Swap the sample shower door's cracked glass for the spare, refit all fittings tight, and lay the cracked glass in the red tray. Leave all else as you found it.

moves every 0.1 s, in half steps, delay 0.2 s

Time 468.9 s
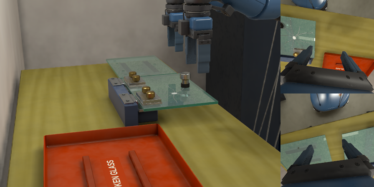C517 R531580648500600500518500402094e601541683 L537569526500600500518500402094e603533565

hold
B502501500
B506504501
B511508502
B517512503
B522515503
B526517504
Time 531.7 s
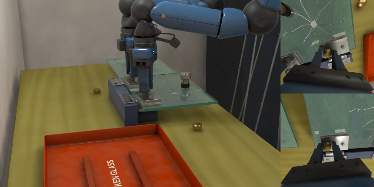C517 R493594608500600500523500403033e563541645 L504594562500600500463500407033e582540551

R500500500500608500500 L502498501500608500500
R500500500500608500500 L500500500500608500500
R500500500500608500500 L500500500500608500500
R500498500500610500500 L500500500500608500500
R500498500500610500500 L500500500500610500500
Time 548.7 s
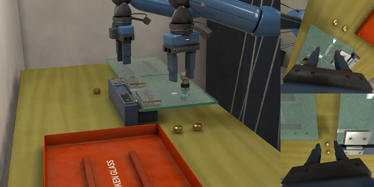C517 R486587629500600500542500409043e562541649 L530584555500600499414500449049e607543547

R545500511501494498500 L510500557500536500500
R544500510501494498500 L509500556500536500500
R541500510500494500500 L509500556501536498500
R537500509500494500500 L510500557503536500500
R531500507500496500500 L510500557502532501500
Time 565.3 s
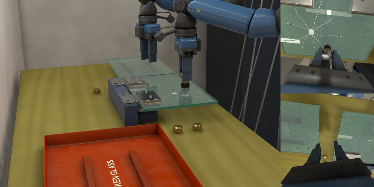C517 R506588634500600500551500414043e583543654 L535593587500600500475500597032e604543547

L500498500500392500500
L500498500500392500500
L500498500500392500500
L500498500500390500500
L500498500500390500500
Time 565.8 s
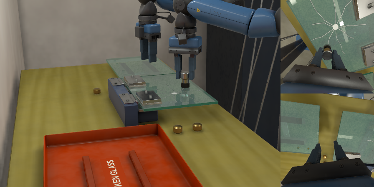C517 R506588634500600500551500414043e583543654 L535592587500600500404500527032e604543547

L500498500500392500500
L500498500500392500500
L500498500500392500500
L501498498500392500500
L503498500500392500500
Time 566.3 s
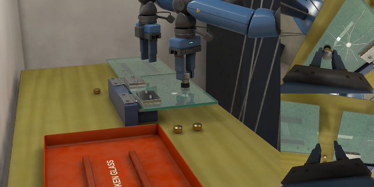C517 R506588634500600500551500414043e583543654 L535592587500600500428500430032e604543547

L502498501500390500500
L502498501500392500500
L502498501500392500500
L502498501500392500500
L502498501500392500500
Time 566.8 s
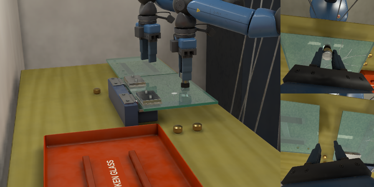C517 R506588634500600500551500414043e583543654 L535592587500600500525500403032e604543547

L502498501500392500500
L502498501500392500500
L502498501500390500500
L502498501500392500500
L502498501500392500500
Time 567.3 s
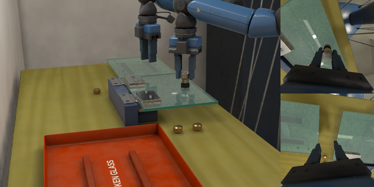C517 R506588634500600500551500414043e583543654 L535592587500600500596500473032e604543547

L502498501500392500500
L500498500500398500510
L500498500500436500500
hold
hold
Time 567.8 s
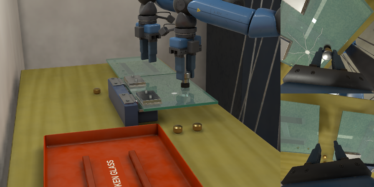C517 R506588634500600500551500414043e583543654 L535592587500600500573500568032e604543547

hold
hold
L502500501500508500500
L502500501500546500500
L501500498500588500500
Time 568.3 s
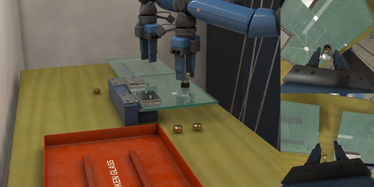C517 R506588634500600500551500414043e583542654 L535592587500600500567500574042e604543547

L501500498500604500500
L500500500500606500500
L500500500500608500500
L500498500500608500500
L500498500500608500500
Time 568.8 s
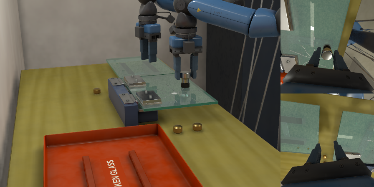C517 R506588634500600500551500414043e583543654 L535592587500600500600500507042e604543547

L500500500500608500500
L500500500500610500500
L500500500500608500500
L500500500500608500500
L500500500500608500500
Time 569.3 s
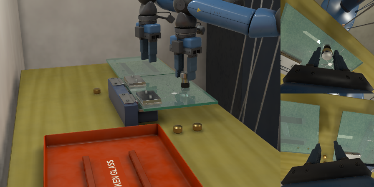C517 R506588634500600500551500414043e583543654 L535592587500600500547500412042e604543547

L500498500499608502500
L500498500499608502500
L500500500498608499500
L500500500498608499500
L500500500500610500500
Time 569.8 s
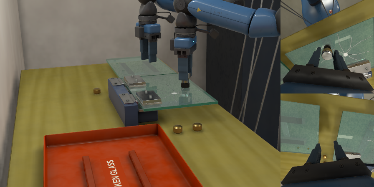C517 R506588634500600500551500414043e583543654 L535592587499600500457500410042e604543547

L500500500500608500500
L500500500500608500500
L502500501500608500500
L500500500500608500500
L500498500500608500500
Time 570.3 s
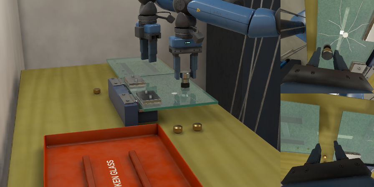C517 R506588634500600500551500414043e583543654 L535592587500600500400500493042e604543547

L500498500500608500500
L500500500500608500500
L500500500500608500500
L500500500500608500500
L501500498500608500500
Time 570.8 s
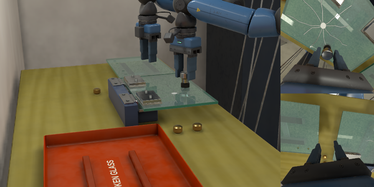C517 R506588634500600500551500414043e583543654 L535592587500600500444500583042e604543547

L501500498500600500478
L500498500500562500500
L500498500500522500500
hold
L500500500
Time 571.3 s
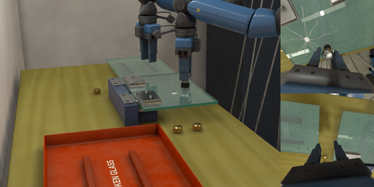C517 R506588634500600500551500414043e583543654 L535592587500600500529500596034e604543547

hold
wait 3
L500500500500454500500
L500500500500406500500
L500500500500392500500
L500500500500392500500
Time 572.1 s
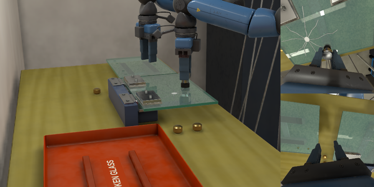C517 R507588634500600500551500414043e583542654 L535592587500600500516500599033e604543547

L500500500500392500500
L500500500500392500500
L500500500500392500500
L500500500500392500500
L500500500500392500500
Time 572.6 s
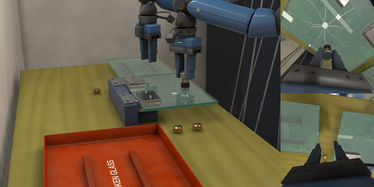C517 R506588634500600500551500414043e583543654 L535592587500600500423500564033e604543547

L501500498500390500500
L501500498500390500500
L501500498500392500500
L501500498500392500500
L501500498500392500500
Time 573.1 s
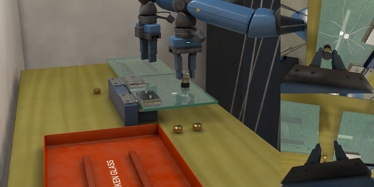C517 R506588634500600500551500414043e583543654 L535592587500600500406500465033e604543547

L501500498500392500500
L503500500500392500500
L503500500500390500500
L503500500500392500500
L503500500500392500500
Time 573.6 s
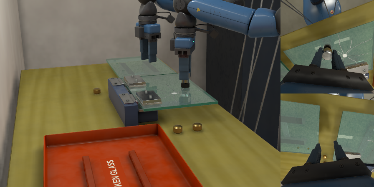C517 R506588634500600500551500414043e583543654 L535592587500600500483500401033e604543547

L502500501500390500500
L502500501500392500500
L502500501500392500500
L502500501500392500500
L502500501500392500500
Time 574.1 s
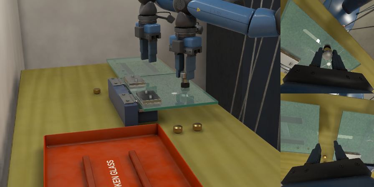C517 R506588634500600500551500414043e583543654 L535592587500600500577500436033e604543547

L502500501500392500500
L502500501500392500500
L502500501500390500500
L502500501500398500510
L502500501500438500500
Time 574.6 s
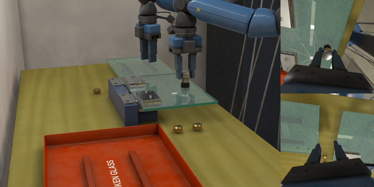C517 R506588634500600500551500414043e583543654 L535592587500600500594500534033e604543547

hold
hold
L500498500502500501500
hold
L500500500500508500500
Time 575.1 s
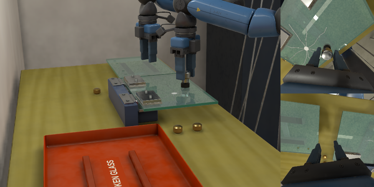C517 R506588634500600500551500414043e583543654 L535592587500600500567500574043e604543547

L500500500500546500500
L500500500500588500500
L500500500500606500500
L500500500500608500500
L500498500500608500500
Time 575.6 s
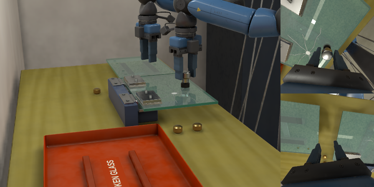C517 R506588634500600500551500414043e583543654 L535592587500600500588500547043e604543547

L500498500500608500500
L500500500500608500500
L500500500500608500500
L500500500500608500500
L500500500500608500500
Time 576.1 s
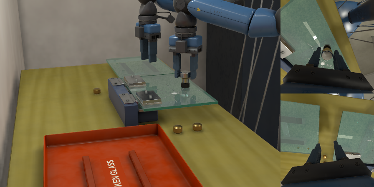C517 R506588634500600500551500414043e583543654 L535592587500600500579500439043e604543547

L500500500500608500500
L500500500500608500500
L500498500500608500500
L500498500500608500500
L500500500500608500500
